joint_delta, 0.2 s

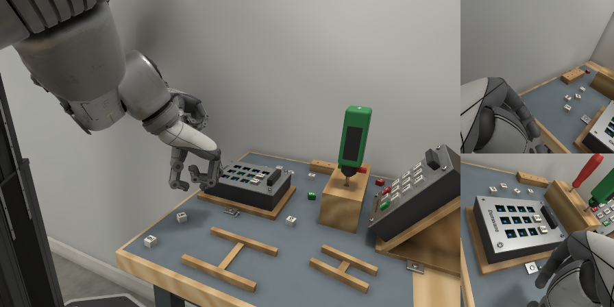R joints 43 63 -107 137 -7 -72 111, 377 -202 946, -9 4 -100, 99 5 -9, 8, tips 17 33 122, 18 69 124, 7 47 80, -11 43 71. L joints -10 35 -53 130 -22 -53 109, 395 81 980, 21 -69 -69, -92 -38 9, 3, tips 17 -36 122, 18 -65 124, 7 -47 81, -11 -44 71. Torso joints 920. Base. Camera 361 -742 1230, 15 92 -36, 99 -16 1

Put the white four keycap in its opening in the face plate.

R505503469481502557427499t500500500i500500500m500500500r500500500 L500500500500500500500501t500501500i500500500m500500500r500500501
